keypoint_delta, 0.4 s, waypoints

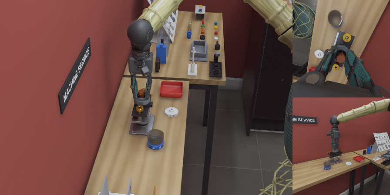R -24 844 1291, 0 100 1, -100 0 9, 32. Camera 1002, 0 56 83, 100 1 0

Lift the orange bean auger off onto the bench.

R501499502475501460523500539
